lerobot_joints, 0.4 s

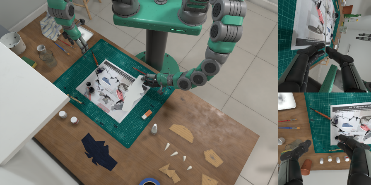R joints 10 4 12 27 -26 21 -66, 484 -365 215, 0 0 -100, 45 89 0, 71, tips 0 -45 146, 12 44 147, -12 43 146. L joints 1 16 9 26 51 22 31, 551 -3 89, -12 -88 -46, -6 -46 89, 0, tips 0 9 146, 12 -7 148, -12 -7 147. Camera 1071 79 1039, -42 -9 -90, -18 98 -1
{"right_j1.pos": 10.3, "right_j2.pos": 4.0, "right_j3.pos": 11.8, "right_j4.pos": 26.7, "right_j5.pos": -26.3, "right_j6.pos": 20.9, "right_j7.pos": -65.8, "right_grip.pos": 56, "right_thumb_x.pos": 0.0, "right_thumb_y.pos": -44.6, "right_thumb_z.pos": 145.9, "right_index_x.pos": 11.5, "right_index_y.pos": 43.6, "right_index_z.pos": 146.9, "right_middle_x.pos": -11.5, "right_middle_y.pos": 42.9, "right_middle_z.pos": 146.3, "left_j1.pos": 1.4, "left_j2.pos": 16.3, "left_j3.pos": 8.9, "left_j4.pos": 26.0, "left_j5.pos": 51.0, "left_j6.pos": 22.0, "left_j7.pos": 31.0, "left_grip.pos": 0, "left_thumb_x.pos": 0.0, "left_thumb_y.pos": 8.8, "left_thumb_z.pos": 146.4, "left_index_x.pos": 11.5, "left_index_y.pos": -7.5, "left_index_z.pos": 147.7, "left_middle_x.pos": -11.5, "left_middle_y.pos": -7.1, "left_middle_z.pos": 147.2}

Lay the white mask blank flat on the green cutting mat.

{"right_j1.pos": 10.4, "right_j2.pos": 4.0, "right_j3.pos": 11.8, "right_j4.pos": 26.7, "right_j5.pos": -26.3, "right_j6.pos": 20.8, "right_j7.pos": -65.8, "right_grip.pos": 56, "right_thumb_x.pos": 0.0, "right_thumb_y.pos": -44.6, "right_thumb_z.pos": 145.9, "right_index_x.pos": 11.5, "right_index_y.pos": 43.3, "right_index_z.pos": 146.9, "right_middle_x.pos": -11.5, "right_middle_y.pos": 43.1, "right_middle_z.pos": 146.3, "left_j1.pos": -9.0, "left_j2.pos": 16.6, "left_j3.pos": 10.4, "left_j4.pos": 26.5, "left_j5.pos": 56.0, "left_j6.pos": 18.5, "left_j7.pos": 30.8, "left_grip.pos": 0, "left_thumb_x.pos": 0.0, "left_thumb_y.pos": -3.3, "left_thumb_z.pos": 141.0, "left_index_x.pos": 11.5, "left_index_y.pos": 1.8, "left_index_z.pos": 142.8, "left_middle_x.pos": -11.5, "left_middle_y.pos": 2.1, "left_middle_z.pos": 143.1}
